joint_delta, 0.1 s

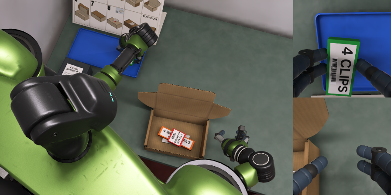R joints 28 -13 107 53 -106 33, 442 -242 1003, 56 26 -79, 41 -91 -1, 40, tips 0 -29 145, 12 28 147, -12 28 147. L joints 0 13 73 -39 -94 -79, 526 290 921, 0 0 -100, -19 98 0, 35, tips 0 26 145, 12 -26 146, -12 -26 146. Torso joints 823. Base. Camera 6 -159 2218, 29 20 -94, 57 -82 0

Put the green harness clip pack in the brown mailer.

R501498502500499499499t500500500i500500500m500500500 L471398642494512451485t500489497i500510498m500509498 B500500500
